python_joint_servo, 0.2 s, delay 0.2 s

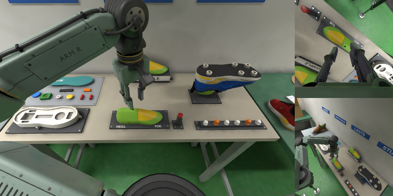R joints -95 106 59 125 -121 -104 -91, 518 153 135, 0 0 -100, -80 60 0, 36. Torso joints 560. Base. Head 17 47. Camera 232 23 469, 65 20 -73, 29 -96 0
arm.servo_j([-1.654, 1.851, 1.036, 2.178, -2.115, -1.816, -1.591])
arm.gripper.move(0.036)
torso.move(0.560)
base.move(0.000, 0.000, 0.000)
head.move(0.291, 0.820)

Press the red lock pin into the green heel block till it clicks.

arm.servo_j([-1.599, 1.879, 1.020, 2.184, -2.147, -1.806, -1.349])
head.move(0.289, 0.819)
